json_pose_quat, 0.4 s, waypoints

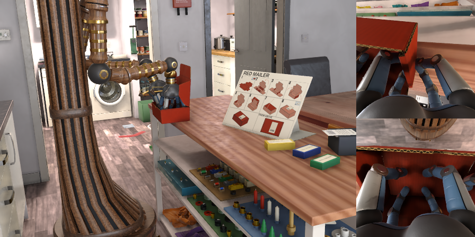R 420 -75 19, 0 -1 -100, 66 75 -1, 63, tips 0 -43 178, 39 0 177, 0 39 176, -39 -1 177. L 428 77 28, 37 -16 -91, -67 63 -38, 11, tips 0 9 174, 23 -2 168, 5 -21 171, -9 0 173. Base. Camera -43 -2086 512, 23 94 -24, 97 -25 -5
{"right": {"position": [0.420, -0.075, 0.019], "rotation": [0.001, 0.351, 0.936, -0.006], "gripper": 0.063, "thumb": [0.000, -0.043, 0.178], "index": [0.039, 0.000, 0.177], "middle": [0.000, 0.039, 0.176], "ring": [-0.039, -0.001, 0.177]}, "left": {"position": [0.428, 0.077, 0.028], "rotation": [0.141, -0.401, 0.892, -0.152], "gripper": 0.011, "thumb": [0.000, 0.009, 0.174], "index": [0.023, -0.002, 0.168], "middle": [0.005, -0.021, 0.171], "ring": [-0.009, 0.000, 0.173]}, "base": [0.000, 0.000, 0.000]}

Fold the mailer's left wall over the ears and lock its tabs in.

{"right": {"position": [0.419, -0.074, 0.009], "rotation": [0.001, 0.349, 0.937, -0.001], "gripper": 0.066, "thumb": [0.000, -0.044, 0.178], "index": [0.044, 0.000, 0.179], "middle": [0.000, 0.043, 0.178], "ring": [-0.043, 0.000, 0.178]}, "left": {"position": [0.427, 0.074, 0.030], "rotation": [0.127, -0.401, 0.887, -0.189], "gripper": 0.000, "thumb": [0.000, -0.014, 0.157], "index": [0.010, 0.000, 0.161], "middle": [-0.005, 0.002, 0.157], "ring": [0.025, 0.000, 0.146]}}
